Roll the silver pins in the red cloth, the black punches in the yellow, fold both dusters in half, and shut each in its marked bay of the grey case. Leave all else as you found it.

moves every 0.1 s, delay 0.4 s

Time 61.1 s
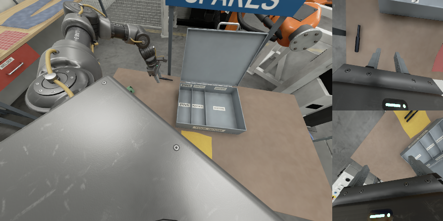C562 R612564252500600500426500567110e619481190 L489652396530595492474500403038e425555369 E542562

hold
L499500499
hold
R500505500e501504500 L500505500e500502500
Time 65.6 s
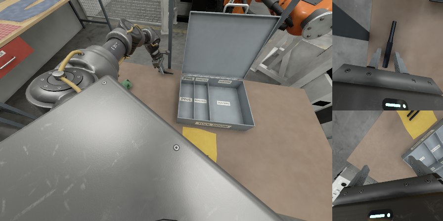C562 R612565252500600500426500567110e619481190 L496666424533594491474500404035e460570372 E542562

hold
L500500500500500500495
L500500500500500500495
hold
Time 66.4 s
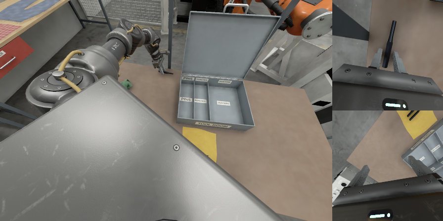C562 R612565252500600500426500567110e619481190 L496666424532594491474500404025e460570372 E542562

L500500500500500500495
hold
hold
L497489497500500500495
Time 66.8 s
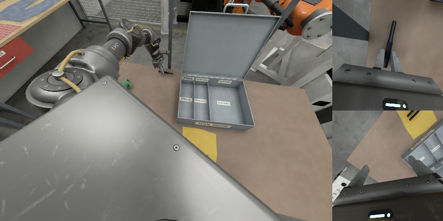C562 R612565252500600500426500567110e619481190 L496666424532594491474500404017e460570372 E542562

L494478493
L493471490501499499500
L492472485500496499504
L491475478499490499500
L491478472499485499500
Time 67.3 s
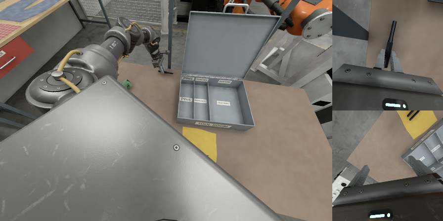C562 R612565252500600500426500567110e618481190 L494662422532594491474500404016e454565373 E542562

L491479468500482500500
L491479468500482500500
L493482468499482499500
L496486470499482499500
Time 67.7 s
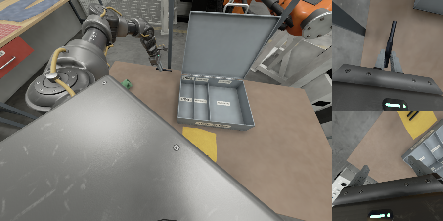C562 R612565252500600500426500567110e619481190 L491652414534594496487500401016e434557371 E542562

L498490475500482500500
L499494481500482500500
L500496484499481500500
L500497484499481500500
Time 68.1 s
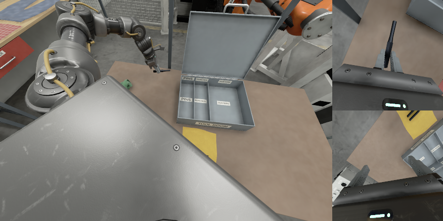C562 R612565252500600500426500567110e619481190 L488644401534594505514501401016e417554366 E542562

L500497483500482500500
L501497483500482499500
L502497483500482499500
L501497483500482500500
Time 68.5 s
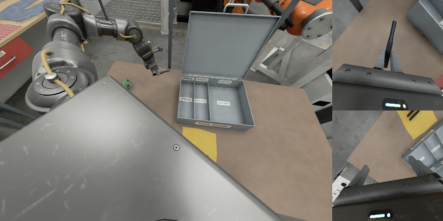C562 R612565252500600500426500567110e619481190 L488642394531594514540500408016e413554364 E542562

L501497483500482500500
L502497482500481500500
L501498482499481500500
L501498483499481501500e518498509
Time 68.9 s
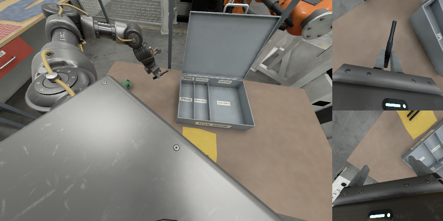C562 R612565252500600500426500567110e619481190 L488641387527594522563500422016e412554364 E542562

L501498483500481501500e523497510
L501497482500482500500e523497509
L501497482500482500500e525497510
L501497482500481500500e531494511
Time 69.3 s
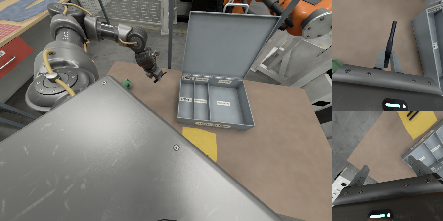C562 R612565252500600500426500567110e619481190 L488640379520594528582500442016e417554366 E542562

L501497482500481500500e537489510
L500498482500482500500e538486510
L501497483500481500500e542485509
L501498484500482501500e543485507
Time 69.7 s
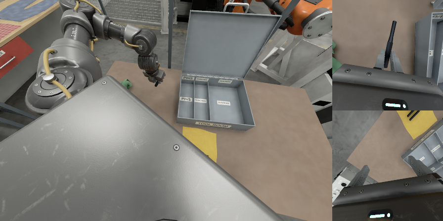C562 R612565252500600500426500567110e619481190 L489639372512594533594500466016e428552370 E542562

Re501500500 L500499489500489501500e529490503
hold
hold
hold
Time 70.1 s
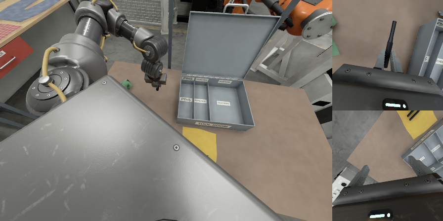C562 R612566252500600500426500567110e619482190 L489639365503594535600500492016e445548374 E542562

hold
hold
B497500498
B487500491
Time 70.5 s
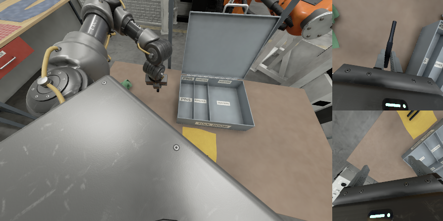C562 R612565252500600500426500567110e619481190 L489638363501594535600500496016e448546374 E542562

B472500481
B459501472
R495497491 L497495495 B449502465
B442502460
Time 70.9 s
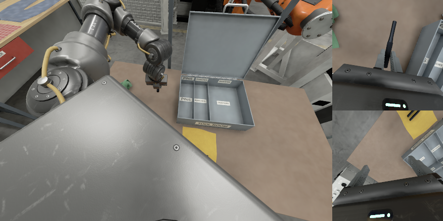C562 R612565252500600499426500567110e618481189 L488639363501594534600500496016e447546373 E542562

B438502459
L500500500 B441502461
R500500503 B446502463
B455501469
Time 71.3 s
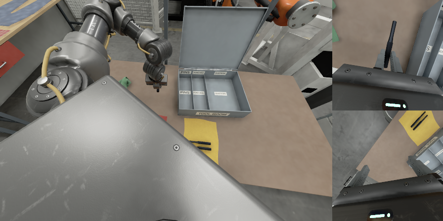C562 R612565252500600500426500567110e619481190 L489638364501594535600500496016e448546374 E542562

B467501478
R502501503 L501501502 B480500487
R502501505
L501502504499499500500
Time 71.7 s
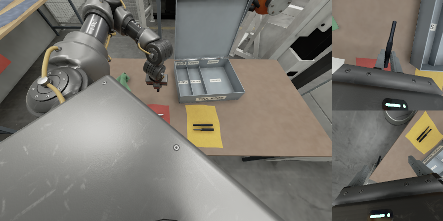C562 R612565252500600500426500567110e620481190 L490638364502594535600500496016e449546375 E542562

L501502503
L500500500500500500500
hold
hold
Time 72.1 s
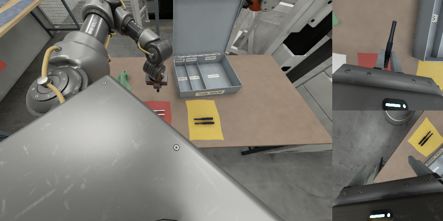C562 R612565252500600500426500567110e619481190 L489638364501594535600500496016e448546374 E542562

R500500499
hold
hold
hold
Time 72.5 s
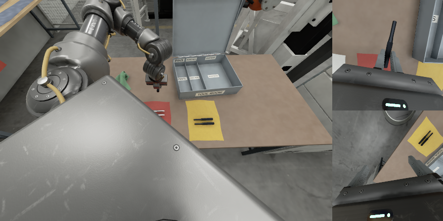C562 R612565252500600500426500567110e619481191 L489638364502594535600500496016e448546375 E542562

L511500492500493500500e532491501
L523501485500485500500e564483499
L530501483501482500500e577478494
L530502483500482500500e570479488
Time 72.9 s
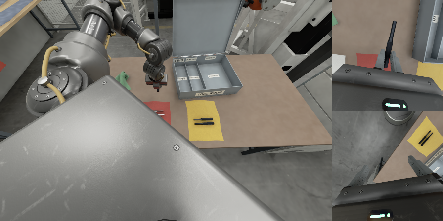C562 R612565252500600500426500567110e619481190 L489639363501594534600500496016e448546374 E542562

L528502484500483500500e558487486
L527502484500482500500e550496485
L526502482500482500500e544501485
L527502482499482500500e540497483
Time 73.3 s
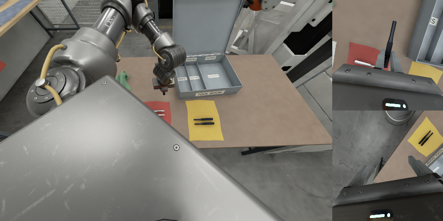C562 R612565252500600500426500567110e618481190 L499640357494594534598500520016e475538372 E542562

L528503483500483500500e539492481
L530502483500483500500e537494480
L529502482500483500500
L528502482500482499500
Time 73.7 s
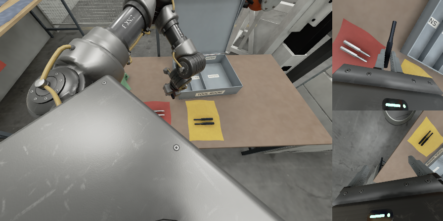C562 R612565252500600500426500567110e619481190 L511641350485594531590500544016e495537365 E542562

L526503483500482499500
L528503483500482499500
L529503482500483500500e526500480
L529502482500483500500e526497478
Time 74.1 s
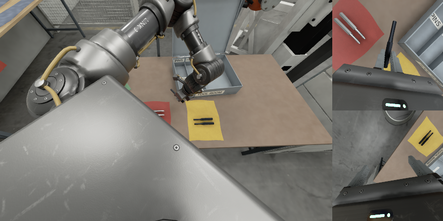C562 R612565252500600500426500567110e619481190 L523642343477594526575500566016e508537358 E542562

L529501482500483500500e523501479
L528502482500482500500e519509483
L528503483500482499500e517510484
L528503483500482499500
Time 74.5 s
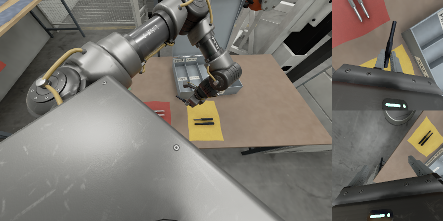C562 R612565252500600500426500567110e619481190 L535644335472594520556500583016e519538349 E542562

L528503482500483500500
L528503482500483500500
L525507483500485500500
L520511486500487500500
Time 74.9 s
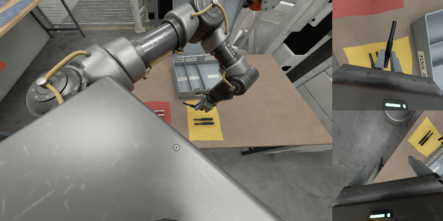C562 R612565252500600500426500567110e619481190 L547645328468594511532500595016e527542342 E542562

L515514488500489499500
L512516491500491499500
L510517491500492499500
L509516491500493500500
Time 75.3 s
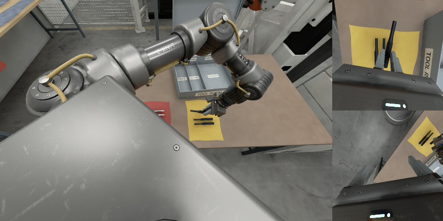C562 R612565252500600500426500567110e619481190 L557648321465594503510500600016e533548334 E542562

L506510494
L502504498500499500500
hold
hold
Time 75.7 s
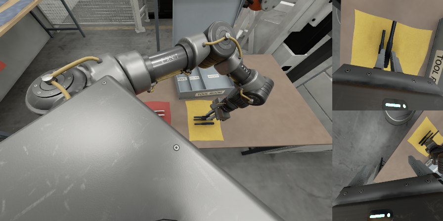C562 R612565252500600500426500567110e619481190 L562655317466594499497500600016e536556329 E542562

hold
L500499500
L501501500
L502506500
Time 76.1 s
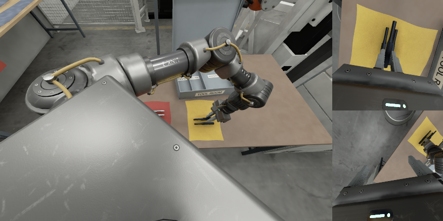C562 R612565252500600500426500567110e619481190 L563656316466594499496500600016e536557329 E542562

L502510501
L502511501
L502508501500499500500
hold
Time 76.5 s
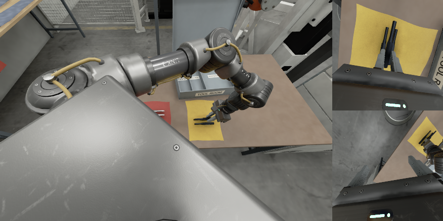C562 R612565252500600500426500567110e619481190 L563657316466594499496500600016e537558328 E542562

hold
hold
L500500500
L500502500
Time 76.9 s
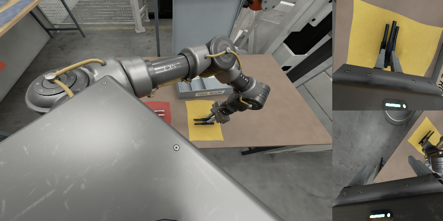C562 R612565252500600500426500567110e619481190 L564660317466594498495500600016e537561326 E542562

L500503499
L500503499
L500502500
L499502500
L499502500
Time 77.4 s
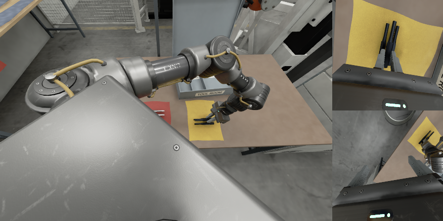C562 R612565252500600500426500567110e619481190 L564661317466594498496500600016e538561326 E542562

L500502500
L500502500
L500499500
hold
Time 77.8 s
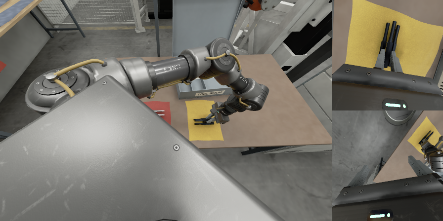C562 R612565252500600500426500567110e619481190 L564662317466594499496500600016e537562326 E542562

hold
hold
hold
hold
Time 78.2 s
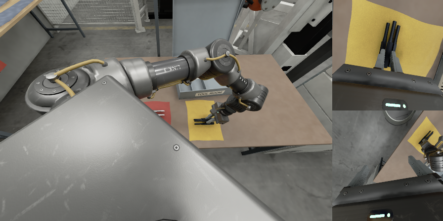C562 R612565252500600500426500567110e619481190 L564662317466594499496500600016e538562326 E542562

L500499500500501501510
L500500500500501501509
hold
hold
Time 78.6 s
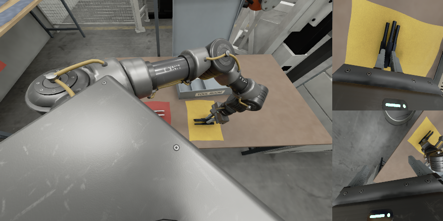C562 R612565252500600500426500567110e619481190 L564662317466594498496500600016e538562326 E542562

hold
hold
hold
hold
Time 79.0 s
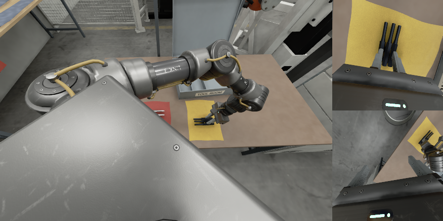C562 R612565252500600500426500567110e619481190 L564662317465594499496500600025e538562325 E542562

hold
L502491500
L503483500500500499505
L499477500500500497500
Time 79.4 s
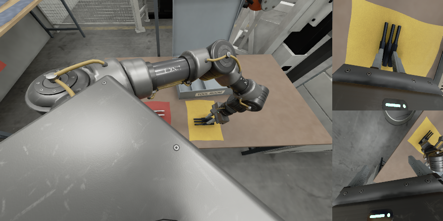C562 R612565252500600500426500567110e619481190 L564662317465594499496500600025e538562325 E542562

L491475501500500494509
L481472502500500490500e471470545
L472471502501500487505e464463548
L467470501500500485500e458466545
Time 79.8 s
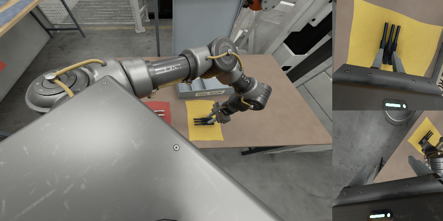C562 R612565252500600500426500567110e619481190 L565658317466594499497500600030e537558328 E542562

L468472500500500486500e458473540
L479482499499500492500
L493494499499500498500
hold
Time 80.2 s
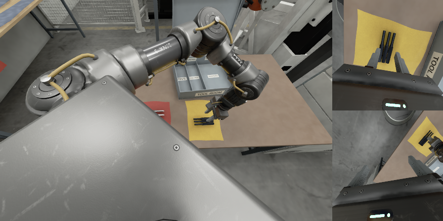C562 R612565252500600500426500567110e619482190 L556646317481598500497499600040e523544346 E542562

hold
L500500500
hold
L498500500
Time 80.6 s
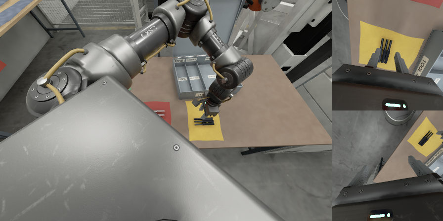C562 R612565252500600500426500567110e619482190 L549640317492600500497500600040e516541352 E542562

L498500500
hold
hold
hold
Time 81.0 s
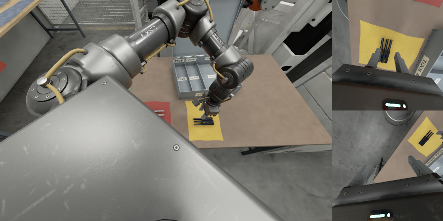C562 R612565252500600500426500567110e619482190 L549640317492600500497500600040e516541352 E542562

hold
B500500503
B500500510
B500500521
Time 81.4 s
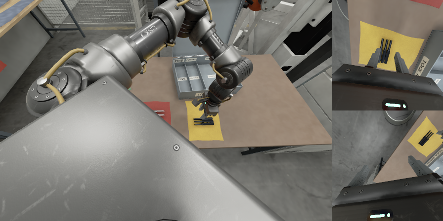C562 R612566252500600500426500567110e619482190 L549640317491600500497500600040e515541353 E542562

L499500501 B500500533
L498500502 B500500544
R498499502 B500500554
R498499502 B500500561
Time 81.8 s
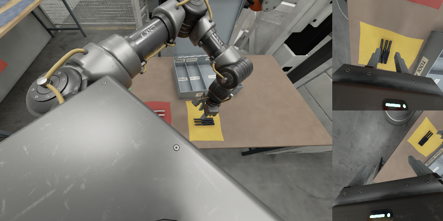C562 R612566252500600500426500567110e619482192 L549640317491600500497500600040e514541353 E542562

R499500501 B500500568
L499500500 B500500574
R500500501 B500500577
B501500580
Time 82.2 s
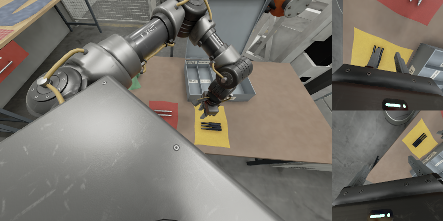C562 R612565252500600500426500567110e620481193 L549640317491600500497500600040e512541353 E542562

B501500579
B500500579
B500500576
B500500570
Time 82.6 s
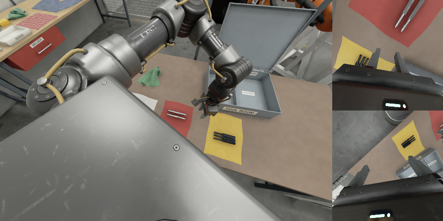C562 R612566253500600500426500567110e620482194 L548640317491600500497500600040e511541354 E542562

B500500564
B500500557
R500500499 B501500547
R500500498 L501500499 B501500537
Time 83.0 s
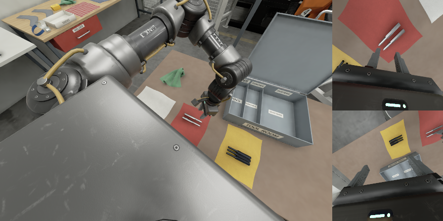C562 R612566253500600500426500567110e620482194 L548640317491600500497500600040e512541353 E542562

B500500527
B500500516
R500499498 L501499499
L501499499
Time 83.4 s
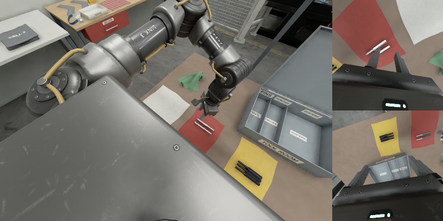C562 R612565252500600500426500567110e620482192 L549640317492600500497500600040e514541353 E542562

hold
hold
hold
hold
